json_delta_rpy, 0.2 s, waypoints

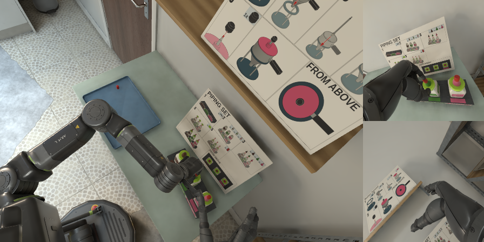R 529 -123 554, 63 77 11, 73 -63 26, 96, tips 15 -12 123, 21 106 124, 4 106 125, -13 107 122, -28 104 102. L 587 3 211, 11 -22 -97, -92 -40 -1, 16, tips 15 -24 124, 16 -67 125, 6 -43 74, -10 -40 66, -21 -39 60. Base. Camera 359 -83 1067, 30 34 -89, 88 -45 13

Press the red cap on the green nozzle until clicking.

{"right": {"position": {"x": 1.2, "y": 0.2, "z": -0.4}, "rotation": {"roll": 0.0, "pitch": 0.1, "yaw": 0.0}}, "left": {"position": {"x": 0.9, "y": 0.5, "z": -15.8}, "rotation": {"roll": 0.0, "pitch": 1.1, "yaw": 0.0}, "grip": 0.18, "thumb": {"thumb_x": 0.1, "thumb_y": 0.0, "thumb_z": 0.0}, "index": {"index_x": -1.0, "index_y": -4.0, "index_z": 1.0}, "middle": {"middle_x": -0.4, "middle_y": -0.3, "middle_z": -0.3}, "ring": {"ring_x": -0.1, "ring_y": -0.1, "ring_z": -0.6}, "little": {"little_x": 0.2, "little_y": 0.0, "little_z": 0.1}}, "base": {"forward": 0.0, "left": -0.1, "turn_left": 0.0}}
